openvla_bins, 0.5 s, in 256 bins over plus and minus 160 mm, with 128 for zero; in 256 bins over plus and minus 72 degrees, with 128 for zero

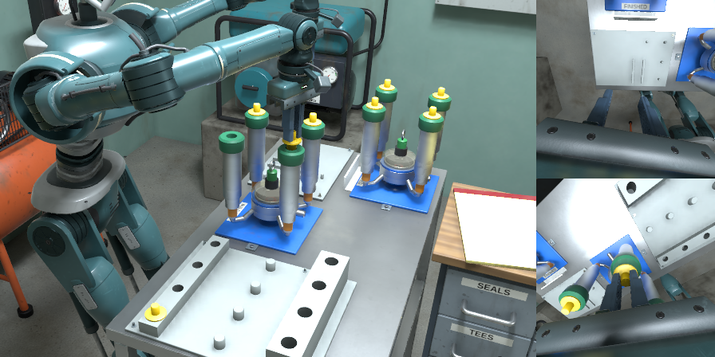R 49 -92 1196, -2 87 50, -68 36 -64, 14. L 93 -290 1545, -1 87 49, -56 39 -73, 42. Base. Camera 783, 2 -87 -49

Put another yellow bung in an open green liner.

127 146 138 128 128 128 1 128 128 128 128 128 128 98 128 128 128
